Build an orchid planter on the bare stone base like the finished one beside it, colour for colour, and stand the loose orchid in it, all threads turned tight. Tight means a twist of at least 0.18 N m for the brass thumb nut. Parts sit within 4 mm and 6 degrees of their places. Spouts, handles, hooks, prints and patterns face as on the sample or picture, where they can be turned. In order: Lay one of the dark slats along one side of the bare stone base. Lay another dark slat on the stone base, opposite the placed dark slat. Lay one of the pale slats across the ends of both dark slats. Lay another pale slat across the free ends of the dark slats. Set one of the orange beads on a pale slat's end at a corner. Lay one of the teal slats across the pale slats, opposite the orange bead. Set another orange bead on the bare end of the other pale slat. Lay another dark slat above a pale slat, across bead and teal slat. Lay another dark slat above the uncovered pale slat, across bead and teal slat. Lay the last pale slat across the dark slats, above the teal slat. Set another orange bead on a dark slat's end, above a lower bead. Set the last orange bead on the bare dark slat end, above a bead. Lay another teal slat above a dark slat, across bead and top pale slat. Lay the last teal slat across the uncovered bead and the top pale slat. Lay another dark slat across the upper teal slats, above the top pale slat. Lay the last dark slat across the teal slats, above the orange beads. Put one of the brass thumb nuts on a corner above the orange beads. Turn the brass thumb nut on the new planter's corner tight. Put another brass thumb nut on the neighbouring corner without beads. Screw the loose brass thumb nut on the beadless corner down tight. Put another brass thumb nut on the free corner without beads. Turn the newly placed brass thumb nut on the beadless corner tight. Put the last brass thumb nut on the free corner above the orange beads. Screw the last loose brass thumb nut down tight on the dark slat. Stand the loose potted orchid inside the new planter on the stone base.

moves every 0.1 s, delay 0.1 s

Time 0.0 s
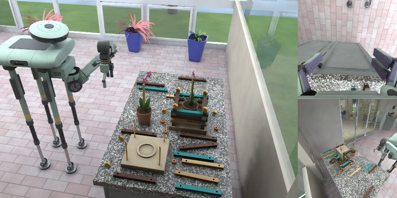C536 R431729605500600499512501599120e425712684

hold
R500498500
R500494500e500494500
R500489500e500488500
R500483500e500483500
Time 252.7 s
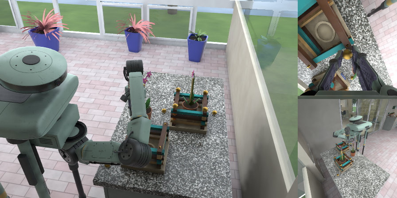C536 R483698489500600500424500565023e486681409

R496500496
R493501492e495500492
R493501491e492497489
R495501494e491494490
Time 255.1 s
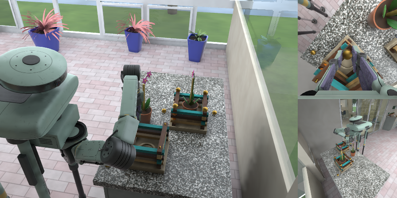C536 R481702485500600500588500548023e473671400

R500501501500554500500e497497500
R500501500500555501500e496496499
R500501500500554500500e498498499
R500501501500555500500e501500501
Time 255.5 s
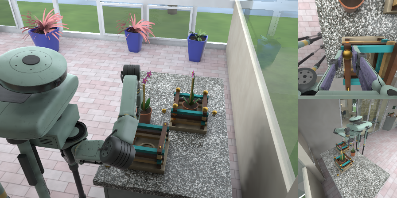C536 R481702485500600500595500469023e472670400

R500501501500554500500e502502501
R501501500500554500500e501502500
R501501500500555500500e501502500
R501501500500554500500e501501500
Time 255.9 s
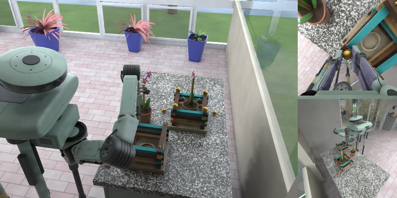C536 R481702485500600500552500414023e472670400

R501501500500554500500e502501500
R501501500500555500500e502502500
R501501500500554500500e498499499
R501501500500555500500e495496498
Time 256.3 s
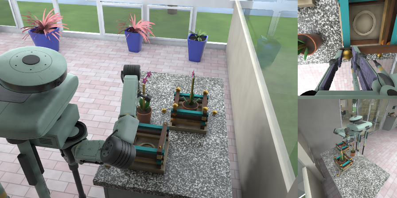C536 R481702485500600500474500403023e473670400

R500501500500554500500e485487496
R500501499500551500500e479482496
R500501499500533500500
R500501499500512500500
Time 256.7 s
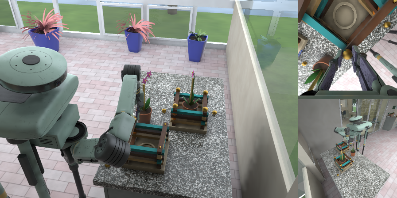C536 R481702486500600500409500460023e467665400

hold
hold
R500501500500495500510
R500501500500487500507e512510501
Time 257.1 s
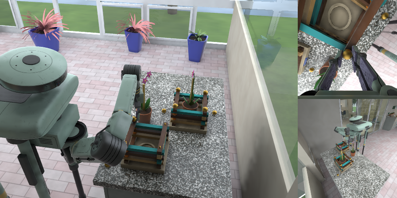C536 R481702486500600500405500470023e465664399

R500501500500470500500
R500500500500455500500
R500500501500447500500e534533511
R500500501500446500500
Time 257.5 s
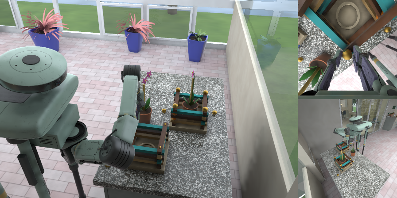C536 R481702485500600500424500434030e473671400

R500500500500447500500e517517508
R500500500500446500500e506506503
R499500500500446500500e502502501
R500501500500446500500e501501501
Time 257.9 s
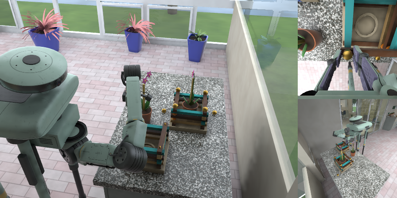C536 R481702486500600500494500400030e482680404

R500500500500446500500e499499499
R500500500500446500500e498498499
R500500500500446500500e498498499
R500500500500446500500e499499499
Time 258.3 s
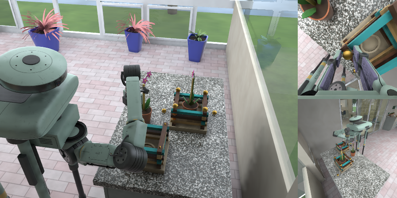C536 R481702486500600500568500427030e482680404

R500500499500447500500e499499499
R500500499500446500500e501502500
R500500500500447500500e501501501
R500500500500447500500e500500500
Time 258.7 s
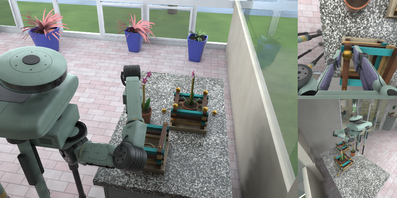C536 R481702485500600500600500499030e482680404

R500500500500446500500e499499499
R500500500500446500500e498498499
R501500500500446500500e498498499
R500500500500446500500e503503502
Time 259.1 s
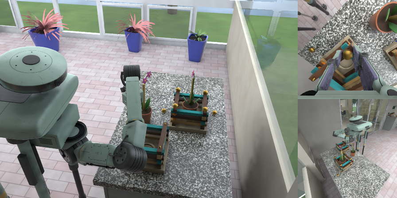C536 R481702485500600500578500563030e482680404

R500500500500446500500e504504502
R500500500500445500500e501501501
R500500500500445500500e499499500
R500500500500447500500e498498500
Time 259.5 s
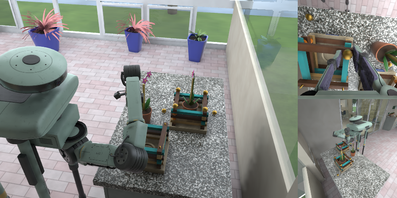C536 R481702485500600500498500600030e483681404

R501500500500447500500e498498499
R501500500500447500500e501501501
R500500500500447500500e512513509
R500500501500449500500e515516510
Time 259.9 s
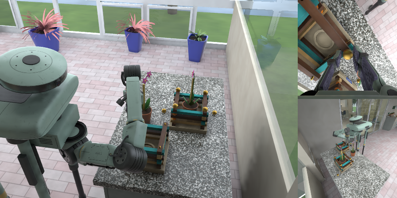C536 R481702485500600500427500569030e482681404

R500501501500468500500
Re501500501
hold
hold
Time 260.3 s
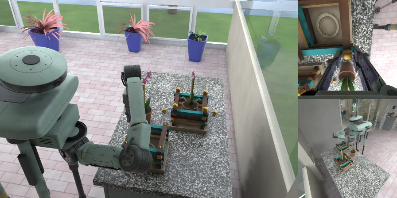C536 R481703486500600500404500526030e487685406

R500500499500505500491
R500500499500513500500
R500499500500529500500
R500500500500545500500e474472487
